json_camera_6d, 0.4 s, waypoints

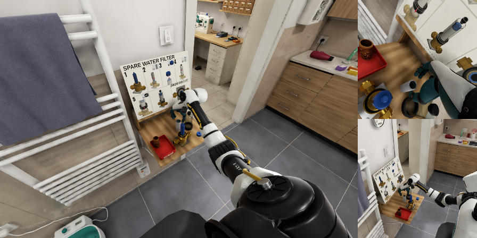R -2 -3 853, 0 72 69, -84 -38 39, 46, tips 15 16 124, 24 77 126, 7 78 125, -10 40 66, -21 39 60. Base. Head -35 43. Camera 684, 1 -72 -69
{"arm": {"position": [-0.002, -0.003, 0.853], "rotation": [-0.541, 0.583, -0.606, -0.841, -0.378, 0.387], "gripper": 0.046, "thumb": [0.015, 0.016, 0.124], "index": [0.024, 0.077, 0.126], "middle": [0.007, 0.078, 0.125], "ring": [-0.010, 0.040, 0.066], "little": [-0.021, 0.039, 0.060]}, "base": [0.000, 0.000, 0.000], "head": [-0.603, 0.744]}

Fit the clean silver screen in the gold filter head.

{"arm": {"position": [-0.002, 0.014, 0.872], "rotation": [-0.551, 0.575, -0.605, -0.835, -0.388, 0.391], "gripper": 0.041, "thumb": [0.015, 0.021, 0.124], "index": [0.024, 0.072, 0.126], "middle": [0.007, 0.073, 0.125], "ring": [-0.010, 0.040, 0.066], "little": [-0.021, 0.039, 0.059]}, "base": [0.000, 0.000, 0.000], "head": [-0.594, 0.746]}
